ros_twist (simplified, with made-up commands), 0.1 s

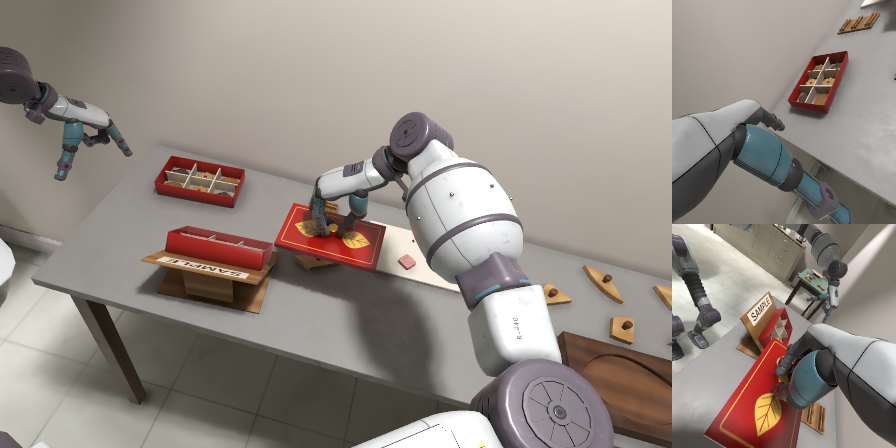R 735 -122 177, -1 -1 -100, -37 93 -1, 8, tips 24 43 153, 34 74 155, 9 68 153. L 638 497 79, -7 2 -100, -97 22 7, 105, tips 70 38 134, 34 -130 154, 8 -44 91. Base. Camera 192 -356 802, 64 27 -72, 52 -84 14

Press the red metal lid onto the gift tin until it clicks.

right_twist: {linear: {x: 0.077, y: 0.221, z: -0.018}, angular: {x: -0.01, y: 0.01, z: 0.04}}
right_gripper: {position: 0.000}
right_thumb: {thumb_x: -0.015, thumb_y: -0.003, thumb_z: 0.006}
right_index: {index_x: 0.000, index_y: 0.000, index_z: 0.000}
right_middle: {middle_x: 0.000, middle_y: 0.000, middle_z: 0.000}
left_twist: {linear: {x: 0.000, y: 0.000, z: 0.000}, angular: {x: 0.00, y: 0.00, z: 0.00}}
left_gripper: {position: 0.105}
left_thumb: {thumb_x: 0.000, thumb_y: 0.000, thumb_z: 0.000}
left_index: {index_x: 0.000, index_y: 0.000, index_z: 0.000}
left_middle: {middle_x: 0.000, middle_y: 0.000, middle_z: 0.000}
cmd_vel: {linear: {x: 0.000, y: 0.000}, angular: {z: 0.00}}
